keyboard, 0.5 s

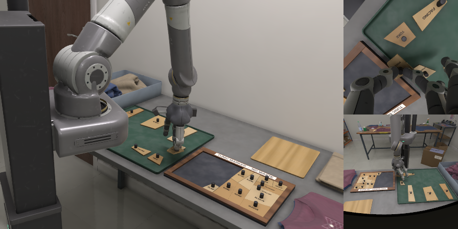R 67 637 1180, 0 100 3, -14 -3 99, 7, tips 0 -17 175, 30 95 176, 0 14 178, -30 95 176. Base. Camera 713, 3 40 92, 100 -8 0

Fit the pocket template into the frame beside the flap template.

> d61 s93 x7
